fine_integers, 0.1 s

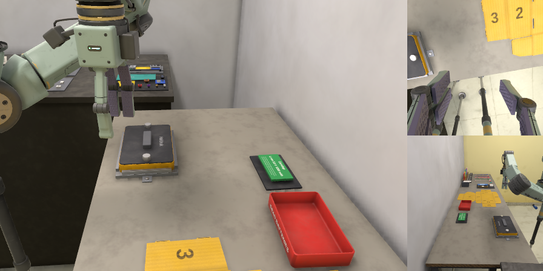R 495 -152 239, 1 -1 -100, -19 -98 1, 70. Base. Camera 566 -630 459, 14 87 -47, 99 -14 3
49549,-15154,23894,31181,-3022,142,6965,0,0,0

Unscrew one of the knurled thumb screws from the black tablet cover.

50318,-8947,22834,31176,-3956,18,6967,-2,-7,0
